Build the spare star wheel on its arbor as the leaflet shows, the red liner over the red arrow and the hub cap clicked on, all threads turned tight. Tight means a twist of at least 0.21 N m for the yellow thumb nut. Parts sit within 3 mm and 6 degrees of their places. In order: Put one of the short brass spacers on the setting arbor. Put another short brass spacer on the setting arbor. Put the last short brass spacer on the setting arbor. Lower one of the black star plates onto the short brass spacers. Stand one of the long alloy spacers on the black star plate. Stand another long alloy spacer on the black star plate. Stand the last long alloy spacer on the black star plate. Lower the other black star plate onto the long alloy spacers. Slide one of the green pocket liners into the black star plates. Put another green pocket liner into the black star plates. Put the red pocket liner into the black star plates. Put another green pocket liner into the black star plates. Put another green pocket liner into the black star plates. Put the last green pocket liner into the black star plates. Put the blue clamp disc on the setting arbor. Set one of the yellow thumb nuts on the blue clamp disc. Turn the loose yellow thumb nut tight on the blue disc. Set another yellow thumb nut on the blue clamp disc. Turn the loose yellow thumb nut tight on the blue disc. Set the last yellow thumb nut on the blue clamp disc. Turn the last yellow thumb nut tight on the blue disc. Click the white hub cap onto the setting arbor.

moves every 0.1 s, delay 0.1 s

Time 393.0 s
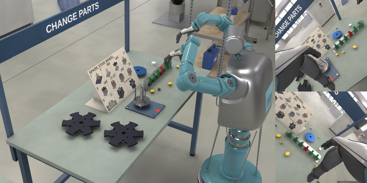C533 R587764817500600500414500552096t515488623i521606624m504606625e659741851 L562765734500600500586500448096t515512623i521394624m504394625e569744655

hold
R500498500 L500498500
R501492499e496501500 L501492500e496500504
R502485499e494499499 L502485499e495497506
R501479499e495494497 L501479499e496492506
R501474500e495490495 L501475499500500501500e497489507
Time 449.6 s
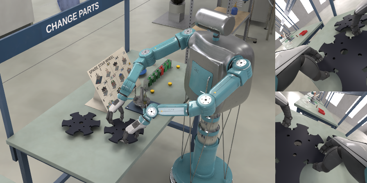C533 R473822671509599485413500451040t515518624i520572625m505573625e519761756 L495822632491599515587500549040t515482624i521427625m504426625e592764629

R502454509e489477518 L501454509
R503456511e491480519 L502457511
R503458512e492480518 L503458513
R504465517e493483521 L504464517
R504471522e494487526 L504471523
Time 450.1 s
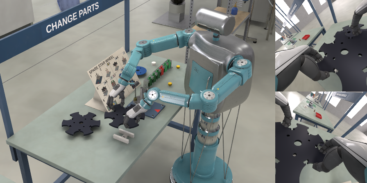C533 R475799677508599485413500451040t515518624i520572625m505573625e514750766 L496799638491598515587501549040t515482624i521427625m504426625e593754623

R506481530e495490532 L506481530
R507490537 L507489537
R508495541 L508495541
R509498543 L509498544e491499510
R509499544 L509500544e489499512
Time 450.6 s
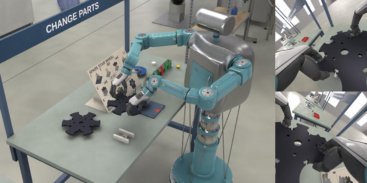C533 R478792695508599485413500451040t515518624i520572625m505573625e512746784 L500792656491598515587500549040t515482624i521427625m504426625e591751625

R509500544 L509499544e488500514
R509501544 L509500545e488502516
R509501544 L509500544e487502518
R509502540 L508502540
R507505533 L507505534
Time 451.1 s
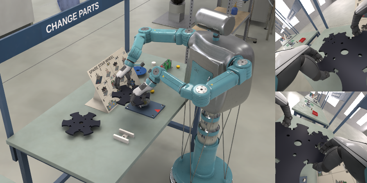C533 R483793718508599485413500451040t515518624i520572625m505573625e517745807 L505793679491598515587500549040t515482624i521427625m504426625e585752633

R505505522 L504505522
L502503510
R501499501
R500499499
hold
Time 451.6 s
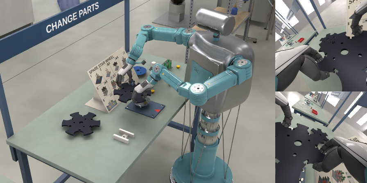C533 R485794726508599485413500451040t515518624i520572625m505573625e521744816 L506794687491599515587500549040t515482624i521427625m504426625e582753638

B496498500
B486492500
B472484500
B461479500
B456476500
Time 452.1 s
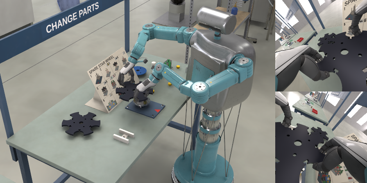C533 R489794734509599486413501451040t515518624i520572625m505573625e525744822 L511795694492598515587500549040t515482624i521427625m504426625e586753644

B458477500
B466481500
B479488500
hold
hold
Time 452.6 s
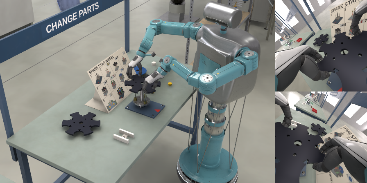C533 R501794752508599485413500451040t515518624i520572625m505573625e537744842 L523794713491599515587501549040t515482624i521427625m504426625e598753663

R498504496 L498505496 B500500500
R499507497 L499507497
R500508499 L500508500
R498508497 L499508497
R498506496t503531491m499489497 L498506496
